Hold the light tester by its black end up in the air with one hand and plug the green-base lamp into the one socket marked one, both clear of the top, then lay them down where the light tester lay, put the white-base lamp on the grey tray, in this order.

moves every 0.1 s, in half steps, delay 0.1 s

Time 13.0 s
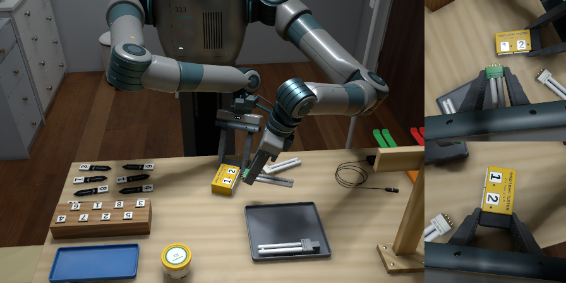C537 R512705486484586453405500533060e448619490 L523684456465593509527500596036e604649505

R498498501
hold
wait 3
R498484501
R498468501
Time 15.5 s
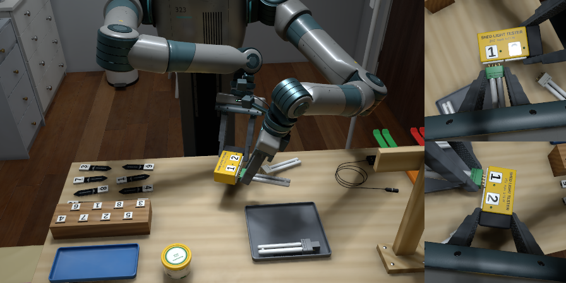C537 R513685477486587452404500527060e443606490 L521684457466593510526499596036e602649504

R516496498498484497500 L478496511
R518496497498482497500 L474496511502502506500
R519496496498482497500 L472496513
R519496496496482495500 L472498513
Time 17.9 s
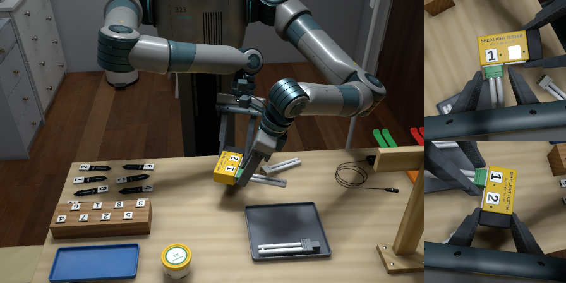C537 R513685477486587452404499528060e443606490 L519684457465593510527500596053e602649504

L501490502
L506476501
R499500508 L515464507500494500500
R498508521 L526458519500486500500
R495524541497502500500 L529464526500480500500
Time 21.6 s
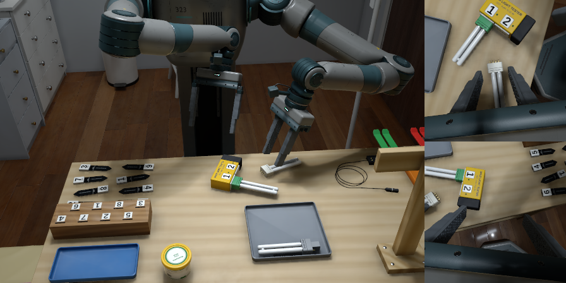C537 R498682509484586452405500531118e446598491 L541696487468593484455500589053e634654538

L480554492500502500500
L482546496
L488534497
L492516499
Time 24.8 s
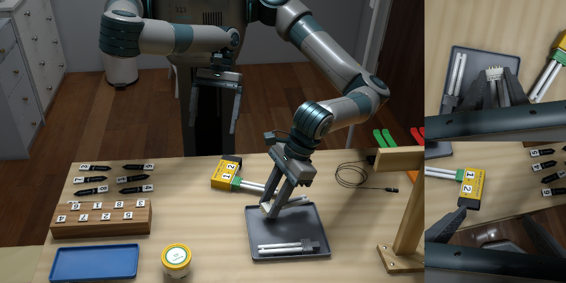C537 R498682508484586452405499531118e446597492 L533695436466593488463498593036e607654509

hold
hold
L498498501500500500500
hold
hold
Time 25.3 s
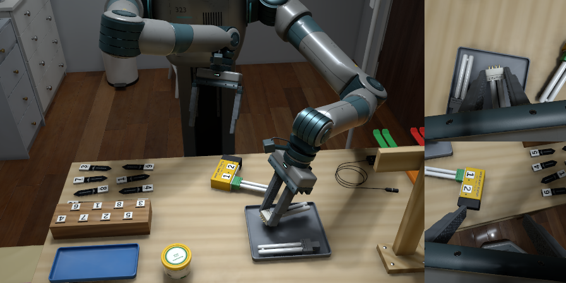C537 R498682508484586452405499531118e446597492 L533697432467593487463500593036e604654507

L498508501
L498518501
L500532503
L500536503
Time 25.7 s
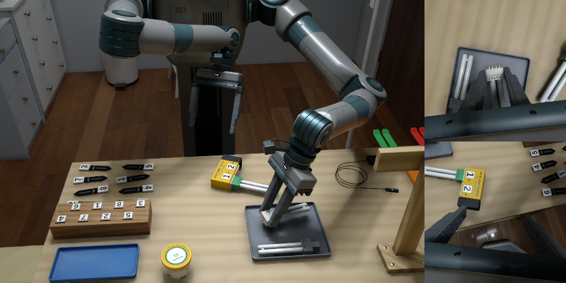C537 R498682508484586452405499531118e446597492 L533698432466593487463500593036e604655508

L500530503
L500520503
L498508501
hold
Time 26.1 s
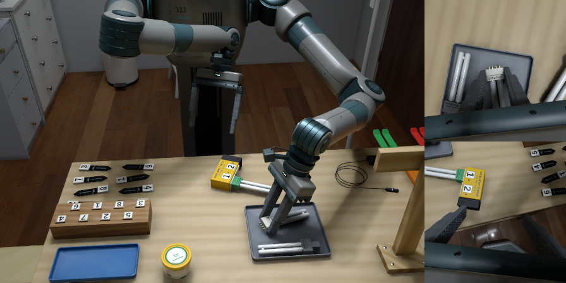C537 R498682508484586452405499531118e446597492 L533704432466593487463500593036e604657509

hold
hold
L497498502500500500511
hold
hold
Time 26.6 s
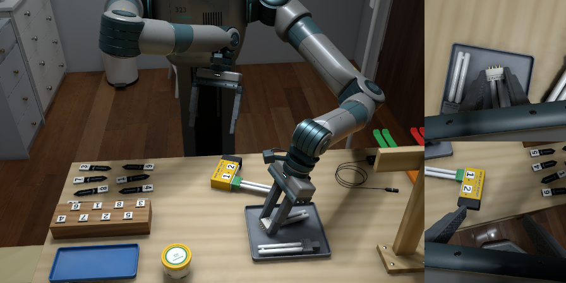C537 R498682508484586452405499531118e446597492 L533704432466593487463500593041e604657509

hold
L502488503
L508474504
L517450510500500500511
L524428520
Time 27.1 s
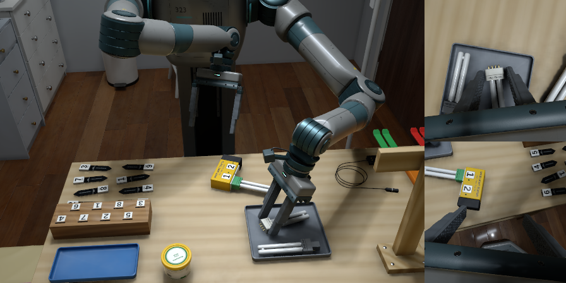C537 R498682508484586452405499531118e446597492 L533703432466593487463499593047e604657509

L533412528500500500525
L536404536
L534408537500500500510
L527420535
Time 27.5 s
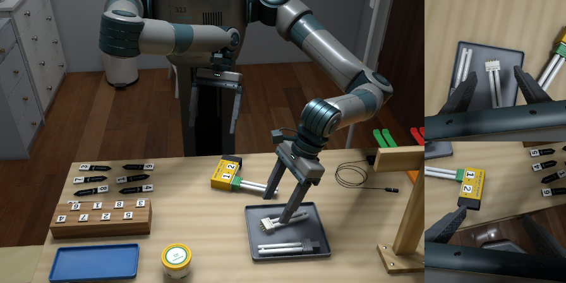C537 R498682508484586452405499531118e446597492 L538691436466593487463500593077e610651510

L519444526
L511466515
hold
hold
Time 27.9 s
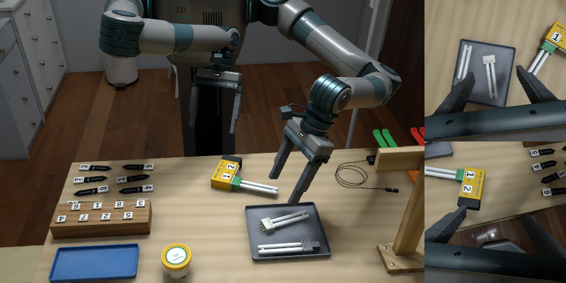C537 R498682508484586452405499531118e446597492 L542680440466593487463500593087e614646512

hold
hold
hold
hold
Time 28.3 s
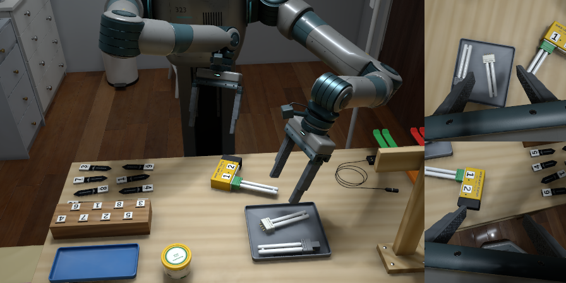C537 R498682508484586452405499531118e446597492 L542680440466593487463499593087e614646512

hold
hold
hold
hold
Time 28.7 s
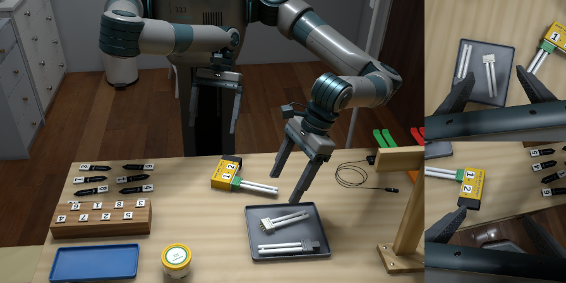C537 R498682508484586452405499531118e446597492 L542680440466593487463499593087e614646512

done
